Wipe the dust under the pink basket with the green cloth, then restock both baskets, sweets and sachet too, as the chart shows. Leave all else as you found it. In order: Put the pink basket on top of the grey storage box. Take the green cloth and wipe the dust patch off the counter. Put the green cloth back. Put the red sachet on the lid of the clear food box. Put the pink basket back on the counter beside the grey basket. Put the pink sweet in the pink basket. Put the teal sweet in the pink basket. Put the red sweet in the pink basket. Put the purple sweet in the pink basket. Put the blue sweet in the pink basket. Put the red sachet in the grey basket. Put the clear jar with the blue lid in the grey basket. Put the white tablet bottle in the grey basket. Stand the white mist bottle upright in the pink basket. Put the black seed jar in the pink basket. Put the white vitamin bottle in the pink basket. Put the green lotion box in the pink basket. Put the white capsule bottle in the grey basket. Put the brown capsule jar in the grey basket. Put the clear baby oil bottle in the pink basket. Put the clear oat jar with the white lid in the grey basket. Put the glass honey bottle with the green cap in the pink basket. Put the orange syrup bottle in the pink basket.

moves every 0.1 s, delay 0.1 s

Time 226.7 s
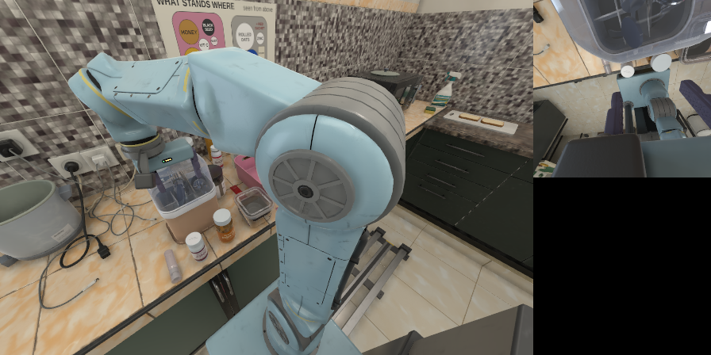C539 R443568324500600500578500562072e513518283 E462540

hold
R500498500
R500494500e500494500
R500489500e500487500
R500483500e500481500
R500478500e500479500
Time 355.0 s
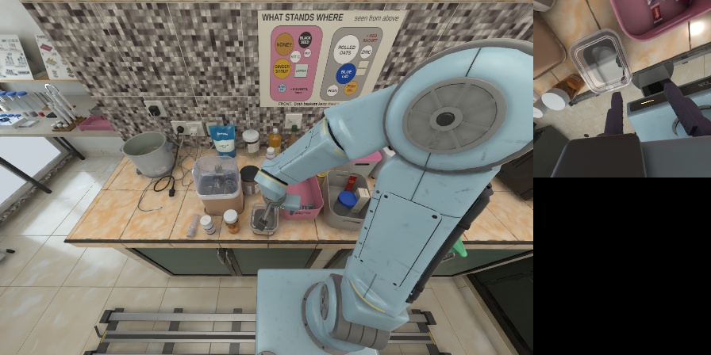C548 R503632331503599513599499484053e545519291 E500549

R438503492496481500500e479516539
R437505494496481500500e473520540
R438506497497482500500e470523538
R438506499497482500500
R439507501497482500500
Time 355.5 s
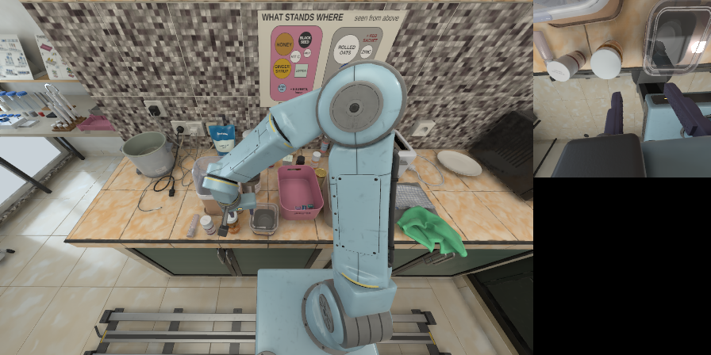C548 R469634327500600506598499520053e532529311 E500549

R439508503497482500500
R443511504497483499500
R451514505497486499500
R466518504498491500500e473527516
R485521502500496500500e484519512
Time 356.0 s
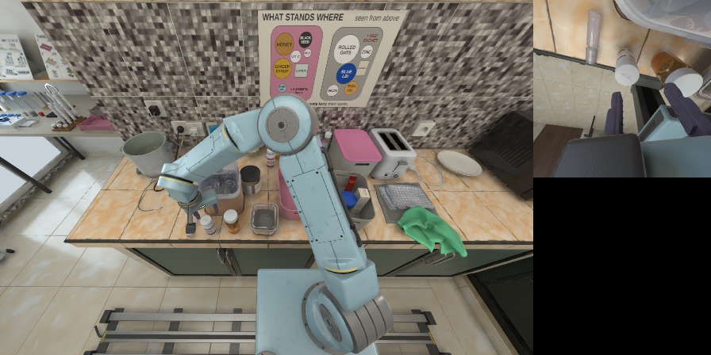C548 R439640329500600500588500548053e511546325 E500549

R497517500
R500508500500500501500
hold
hold
hold
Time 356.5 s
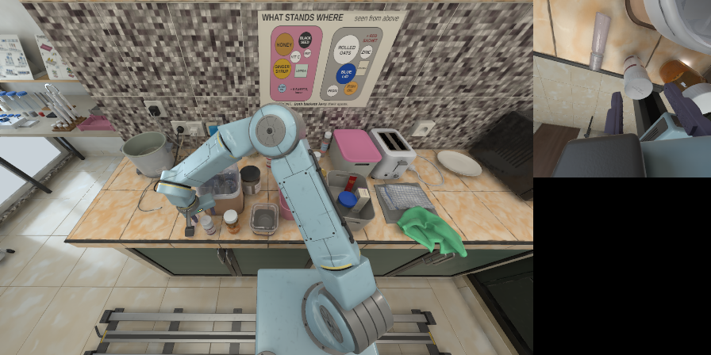C548 R437646329500600500587500549053e506552329 E500549

R500507501
R500514503
R500514502
R501511501
R503508501
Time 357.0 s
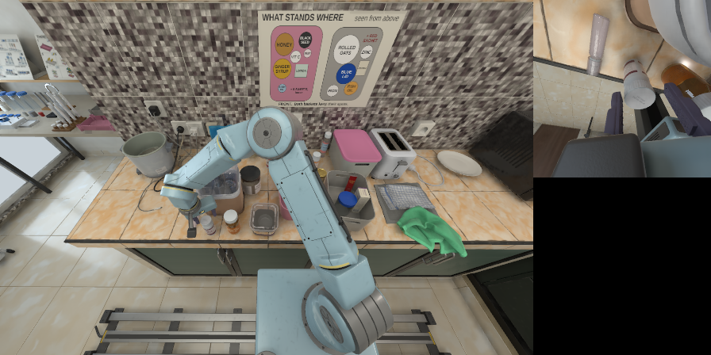C548 R437651330500600500587500549053e505554330 E500549

R504505502
hold
hold
R500500500
hold
R500500500500500500460
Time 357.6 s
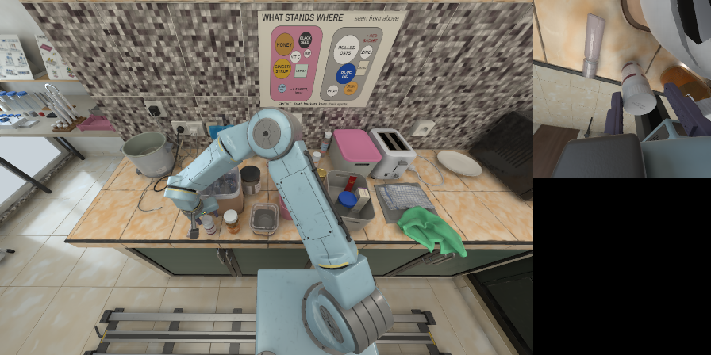C548 R438653331500600500587500549053e505554331 E500549

R500500500500500500460
R500500500500500500460
R500500500500500500460
R500500500500500500490
R500500500500500500490
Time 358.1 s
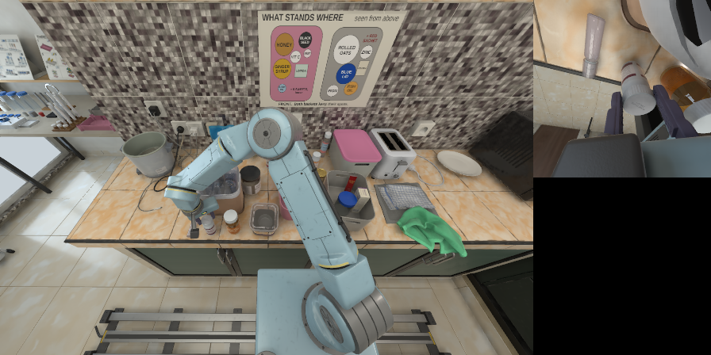C548 R438653331500600500587500549040e505554331 E500549

R500499500500500500490
R500492500
R500482500
R500468500
R500456501
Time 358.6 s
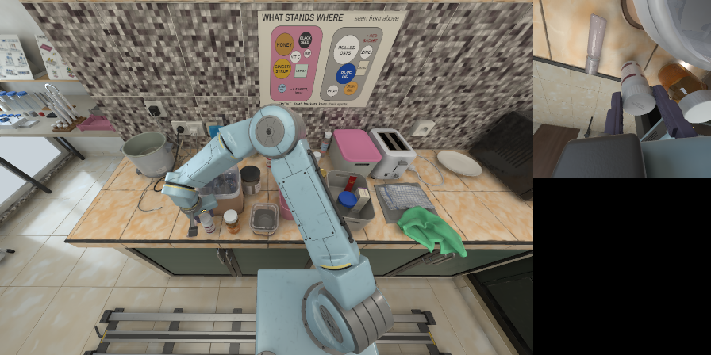C548 R438647330500600500587500549039e506552330 E500549

R500446500e516478485
R502443501e518478484
R516449505e526476484
R532460508500499500500e535476485
R547475512e542477486
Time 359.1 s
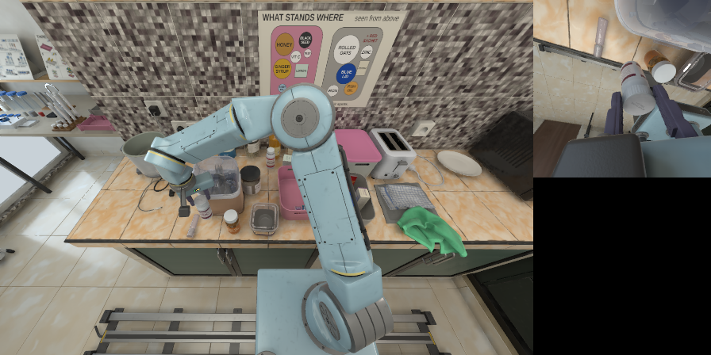C548 R443620332500600500587500550039e516540322 E500549

R556486515500499500500e546479486
R560492516499499500500
R560493516
R559494515500499499500
R560495515500498499500
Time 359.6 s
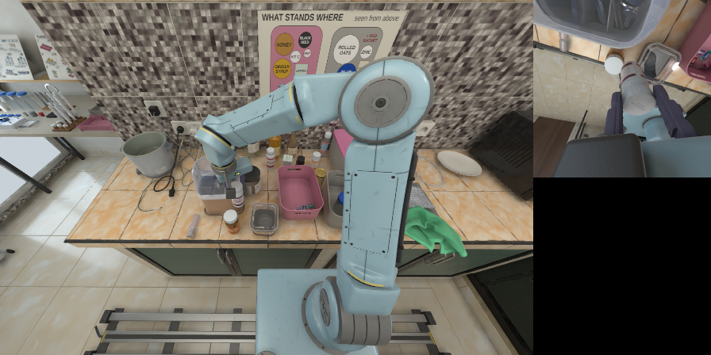C548 R473613340499600500586501551039e540529313 E500549

R560495516e534490477
R560496516500499500500e532492477
R560497515500499500500e527493478
R560498515500499500500e524494479
R559499516500499500500e522497483
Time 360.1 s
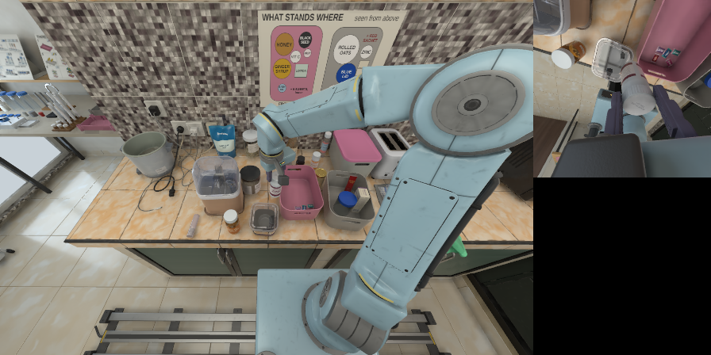C548 R506611349500600500584500554039e557523300 E500549

R560499516500499499500e521499486
R559500515500499499500e521501489
R559501515500499500500e523503493
R561503516500499500500e525505496
R561503516e526507498
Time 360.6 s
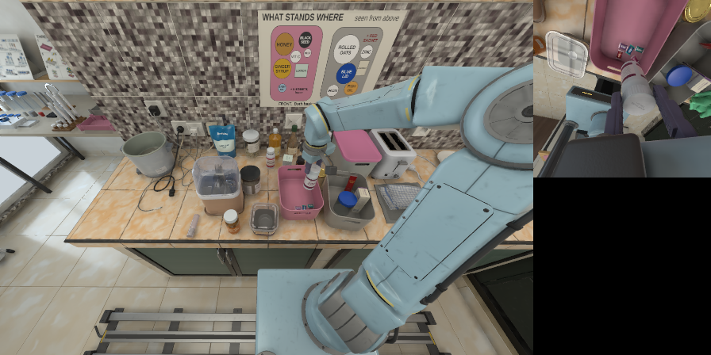C548 R538611357499600500583501555039e570523292 E500549

R559504515500499499500e527509500
R559505515500498499500
R560506516
R560506516500499500500
R557506515
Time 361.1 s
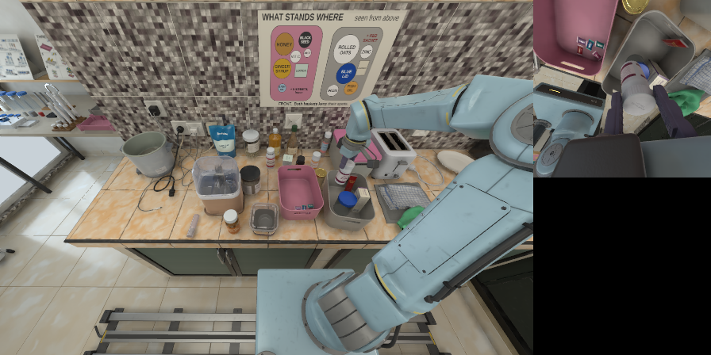C548 R571613366500600500582500557039e585528293 E500549

R553507514501499500500e528516506
R541506511e523514505
R528504507
R513502503
hold
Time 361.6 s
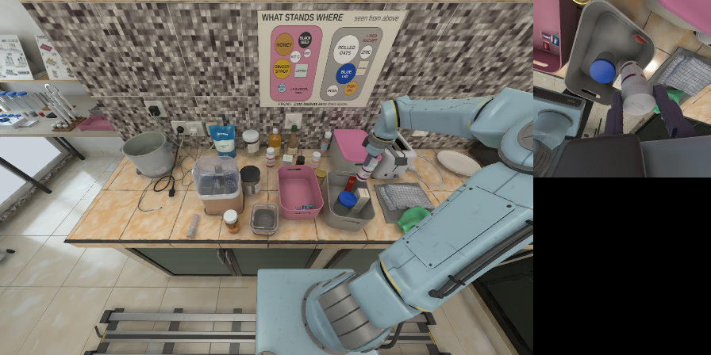C548 R593616372500600500581500558039e597536296 E500549

hold
hold
hold
R499510501
R498522501
R499531501
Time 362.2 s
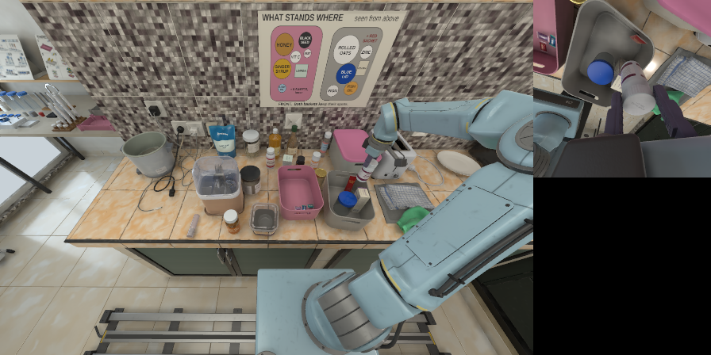C548 R593619372500600500581500558039e598536296 E500549

R500534500
R500536500e512515512
R500536500e513516513
R500535499e511515513
R499534500e509515514
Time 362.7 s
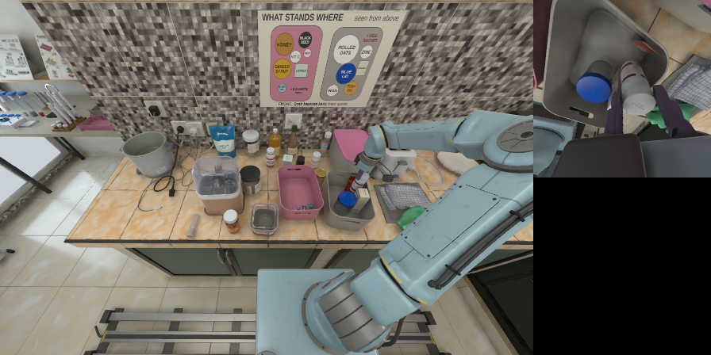C548 R593638372500600500581500558039e604544303 E500549

R500530500e507514513
R500523500e505511510
R500516499500499499500e503508507
R499512500
R500506500500500500500
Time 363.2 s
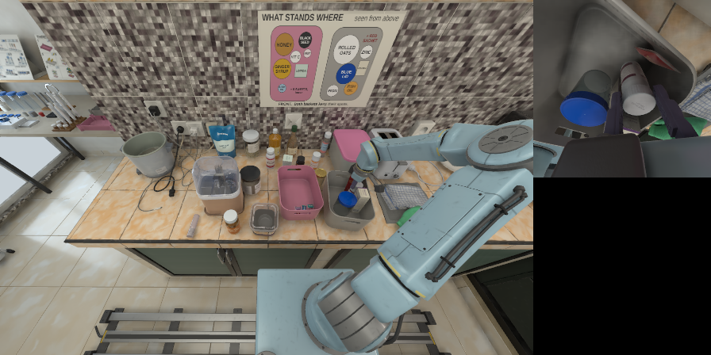C548 R593651372500600500581500559039e607550309 E500549

hold
hold
R500501500500500500510
R500501500500500500506
hold
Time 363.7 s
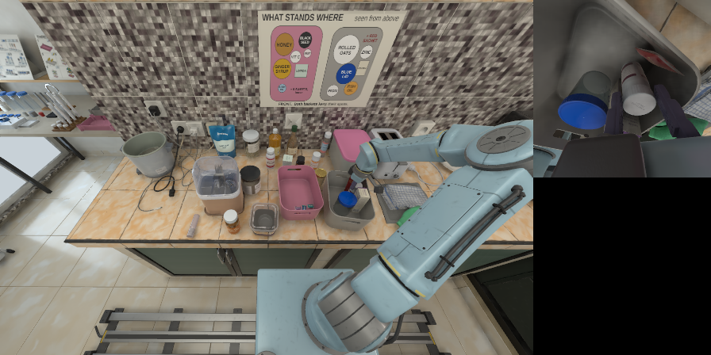C548 R593652372500600500581499559045e608551309 E500549

hold
R499495500
R499487499
R494477498500501500500
R487471496
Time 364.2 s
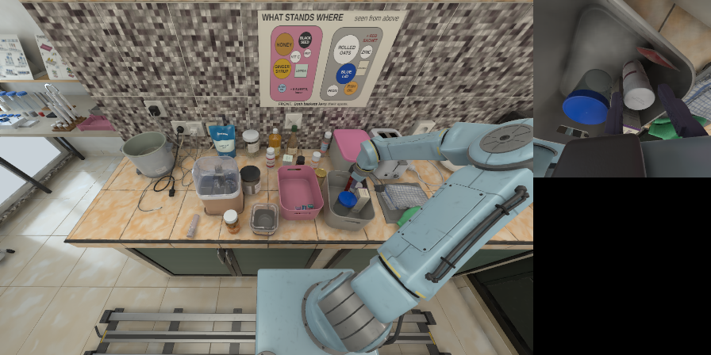C548 R593648372500600500581500559046e607549308 E500549

R472472493501503501492
R454479488502506502500
R442486486502506502500e474480495
R438488486502506501500e472482497
R438488485502507501500
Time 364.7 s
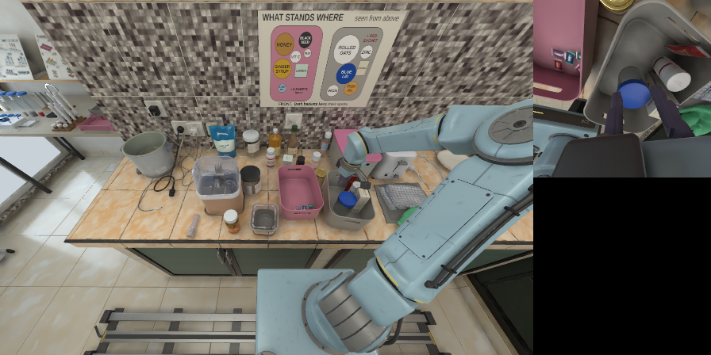C548 R571637366498600503586500552038e596538303 E500549

R437488484502507502500
R439488485502507502500
R438488485502507502500
R438488485503507501500e465487498
R438488485503507501500
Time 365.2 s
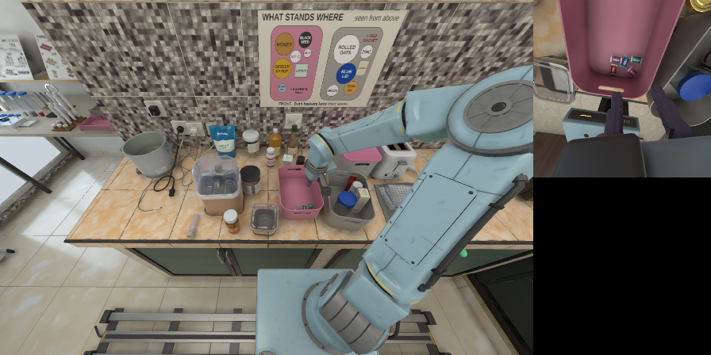C548 R537630358497600508592500540038e576528302 E500549

R439489484502507502500
R439489485502506502500
R438488485503506501500
R438488485503507501500e467498503
R438489485503507501500e469501507
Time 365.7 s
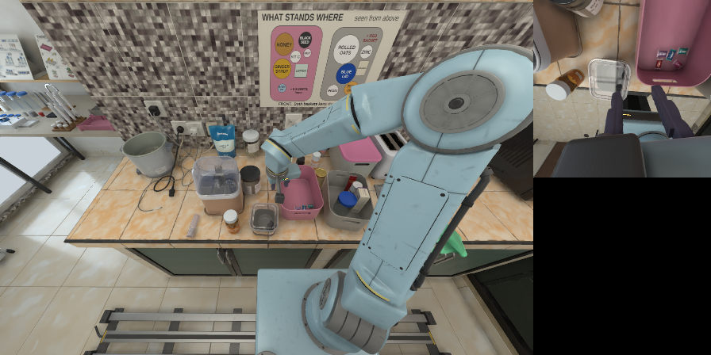C548 R503624349496599514596500527038e556523301 E500549

R440491486502507501500e468503510
R441494486502506501500e469507514
R442498486503506500500e468510518
R444504487503507500500
R445513486503506501500
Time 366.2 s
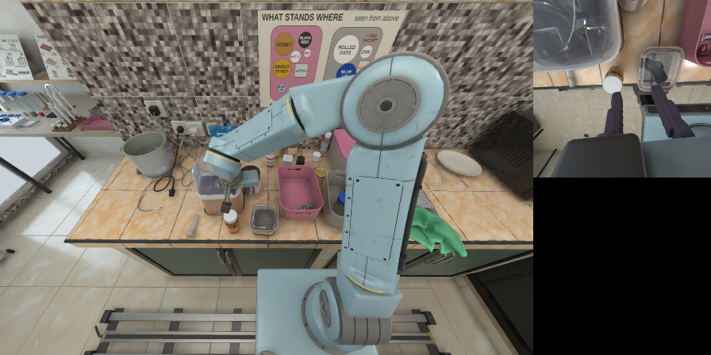C548 R470620341498598519599499515038e538526307 E500549

R446522486503506501500
R449532487502506500500
R452538488502505500500e449530519
R453542488503505501500e448534515
R454542488503505501500
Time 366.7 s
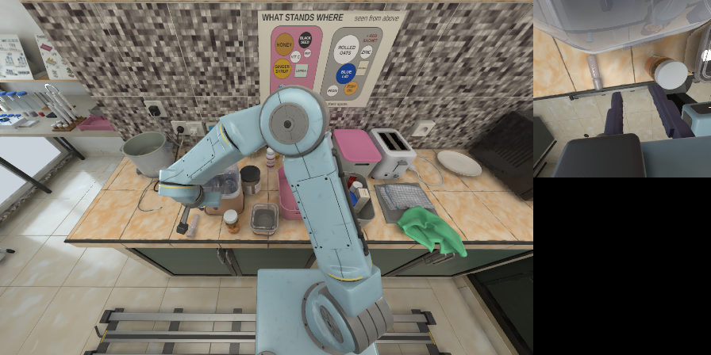C548 R442636334500597524600500503038e512538317 E500549

R455540488502505500500
R459536490502504500500
R469529493502503500500
R480519495501502500500
R491508498
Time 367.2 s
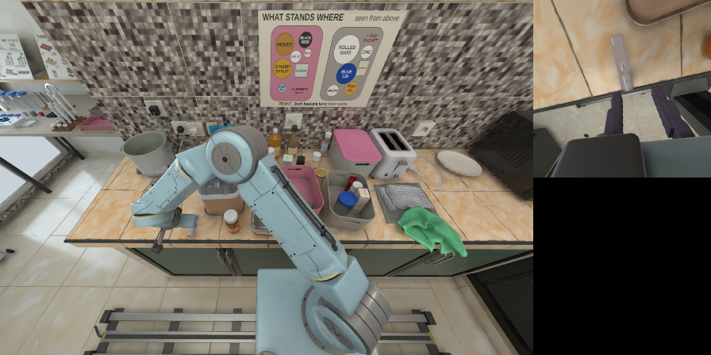C548 R421655328502596527600499495038e487556318 E500549

hold
R500500501500500501500
hold
hold
R500502504507500499500
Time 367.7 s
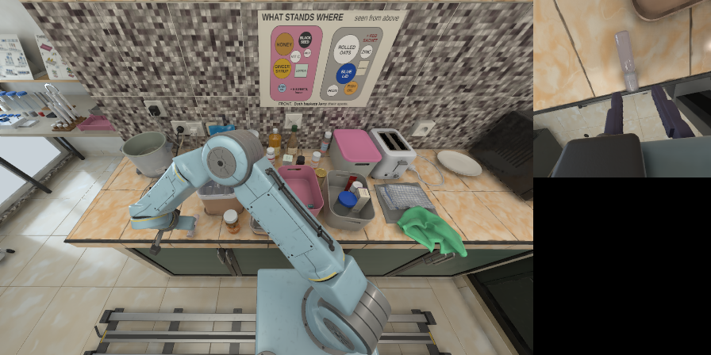C548 R420656328501596527600500495038e484558318 E500549

R501504508513500499500
R500504509516500499500
R501504510517500499500e485501482
R500504510518500499500e484504482
R500504510518500499500
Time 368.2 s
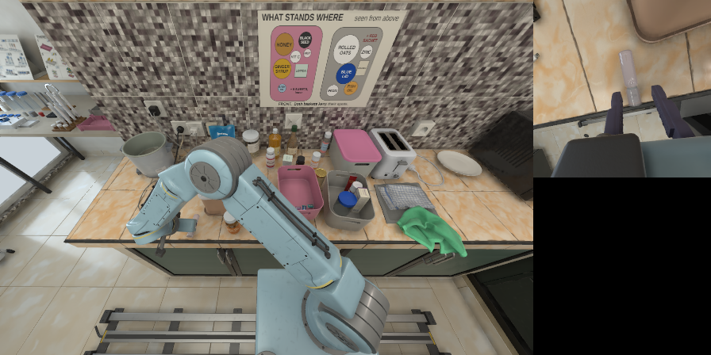C548 R420658332503586551600500495038e479558310 E500549

R500504510518499499500
R501503510518500499500
R500503510518500499500
R500505509517500499500
R500514506512500500500
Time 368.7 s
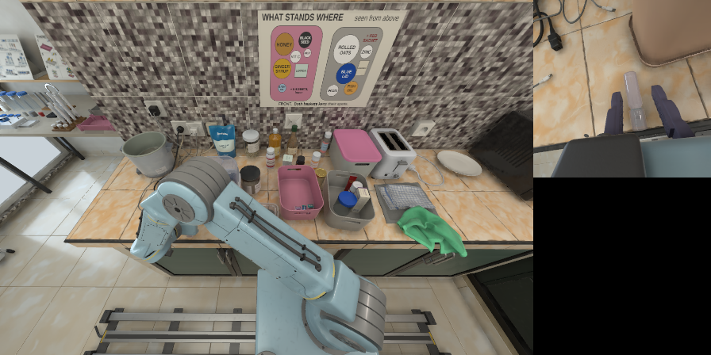C548 R420660338504565576600500495038e469562300 E500549

R500523503507500500500
R500523501
R501517500
R503511500
R504507500
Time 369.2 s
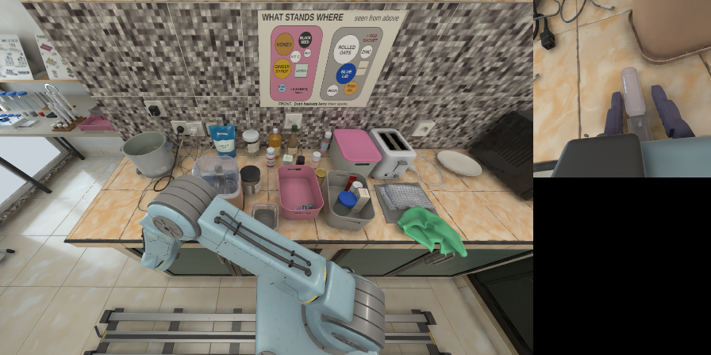C548 R420670339504558582600500495038e462572297 E500549

R503504499
hold
hold
hold
hold
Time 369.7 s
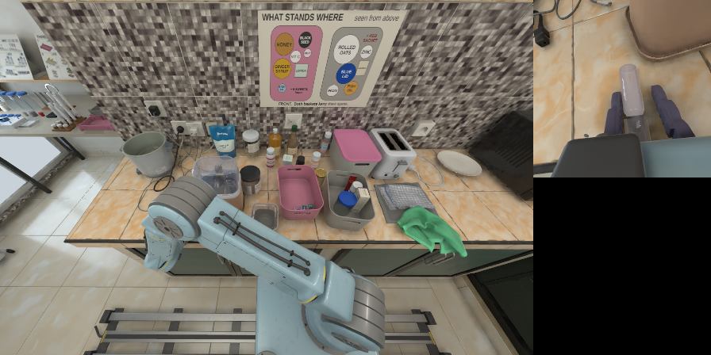C548 R421671339504558582600500495038e462573297 E500549

R500500500500500500463
hold
hold
hold
hold
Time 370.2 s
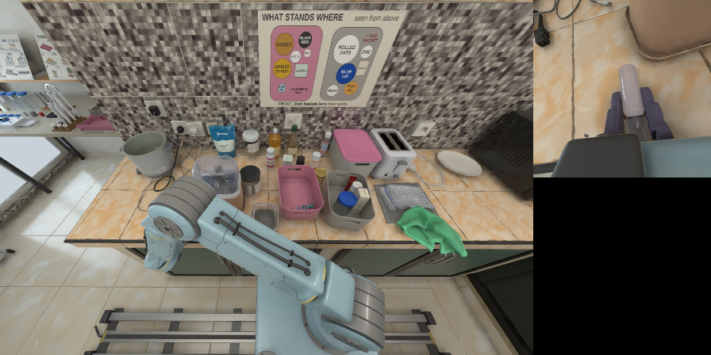C548 R421671339504558582600500495024e462573297 E500549

hold
R500499500
R500494500
R500485500
R500471500
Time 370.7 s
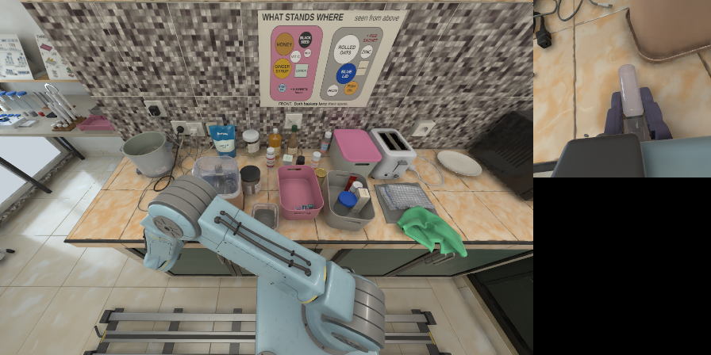C548 R421669339504558582600500495023e462572297 E500549

R500457500
R500447500
R499440501
R500438501
R500437501
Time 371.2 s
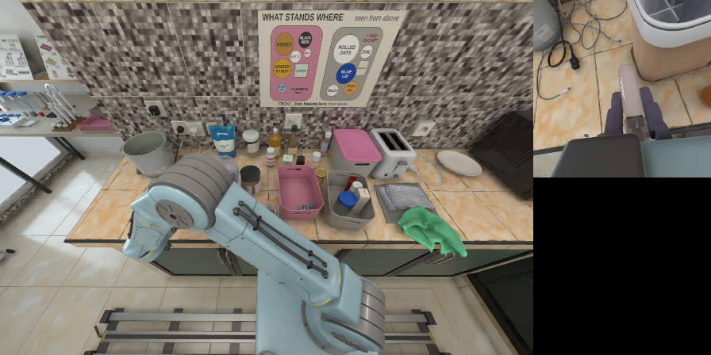C548 R421643339504558582600500495023e472555294 E500549

R500437500
R499437500
R500437501
R503438502499499500500
R517454507494492500500
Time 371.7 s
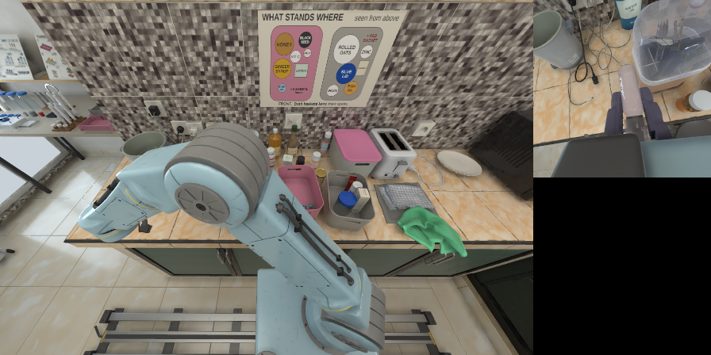C548 R421609339504558581600500496023e487538288 E500549

R534472513487484499500
R544486516483481498500
R544493514483480498500
R540496512485481497500
R536496511487484496500
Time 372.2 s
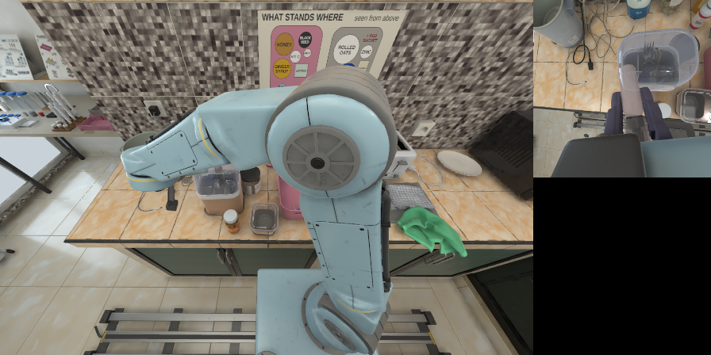C548 R440597346483576563597500526023e515524288 E500549

R531496510488486496500
R531497510489486496500
R532497510490486495500
R532497510490486494500
R532497510489486493500
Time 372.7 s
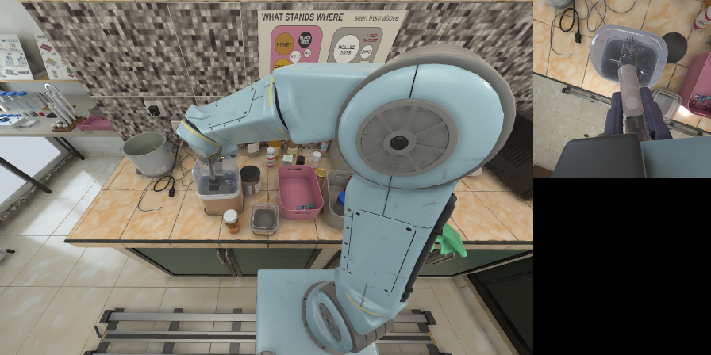C548 R458595351477588540586500551023e531520287 E500549

R535497511489484492500
R539497511489482491500
R543499513489481490500
R548505515489480488500
R552513516489478486500
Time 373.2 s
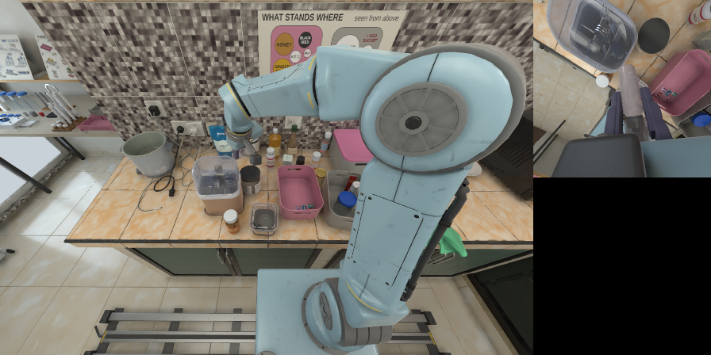C548 R479594358483598515566500575023e539520291 E500549

R553523516490477484500
R554531517491477483500
R554533518492478483500
R554533518494478482500
R554533519496477481500
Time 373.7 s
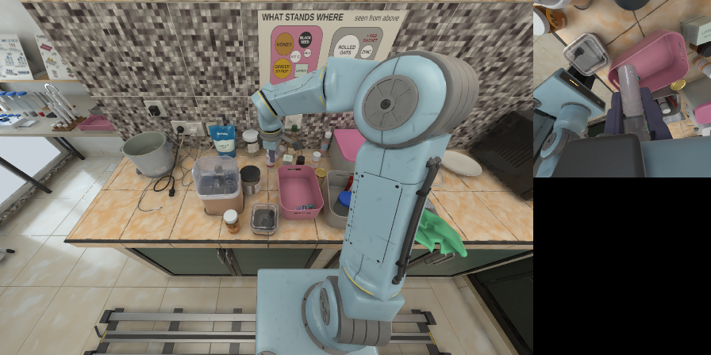C548 R508608367511599496530501595023e544525305 E500549

R553532520498477481500
R554532520499477481500
R553532520501478482500
R550530520502479483500
R542525518503481485500
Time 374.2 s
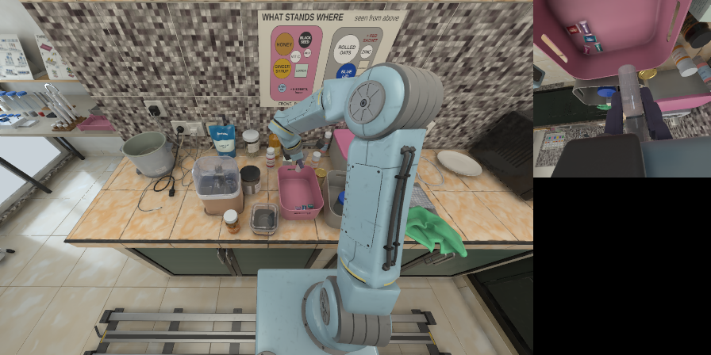C548 R537625378544590504490500599023e546531317 E500549

R531518513503485488500
R519511508503490492500
R508505504
hold
R499500501500499500500
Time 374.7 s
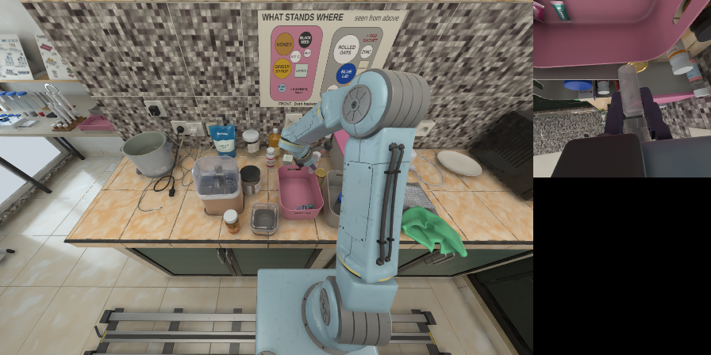C548 R549632383555582516472500596023e546534321 E500549

hold
hold
R499511501
R499524502
R499533502
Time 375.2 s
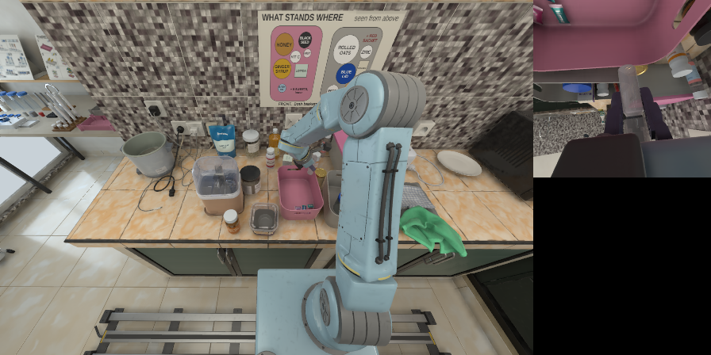C548 R549636384555582517471500596023e546535323 E500549

R499535500
R500537499
R500537500
R500532500
R499526499
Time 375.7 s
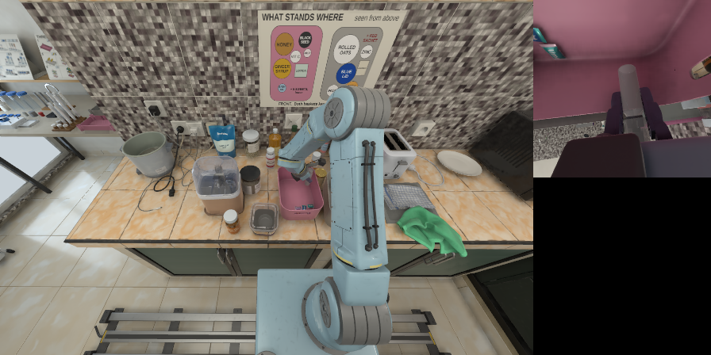C548 R549655384555582516471500596023e544545334 E500549

R500519499
R501513500
R500506500
R499502500
hold
